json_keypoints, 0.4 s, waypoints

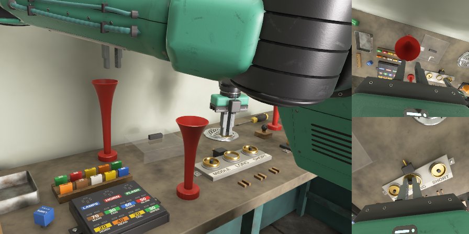R 510 -121 97, 1 0 -100, -28 -96 -1, 11. L 675 194 304, 1 0 -100, 11 -99 0, 25. Base. Camera -103 508 412, 78 -55 -30, -56 -83 4
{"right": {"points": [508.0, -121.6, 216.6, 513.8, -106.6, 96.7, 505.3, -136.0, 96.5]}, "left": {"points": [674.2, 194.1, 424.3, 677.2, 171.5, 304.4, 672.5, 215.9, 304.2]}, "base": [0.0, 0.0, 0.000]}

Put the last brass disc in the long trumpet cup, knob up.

{"right": {"points": [474.5, -120.1, 185.9, 476.2, -110.0, 65.9, 473.8, -129.9, 65.9]}, "left": {"points": [674.3, 193.7, 424.1, 677.3, 171.2, 304.1, 672.6, 215.6, 304.0]}, "base": [-0.1, 0.1, 0.000]}
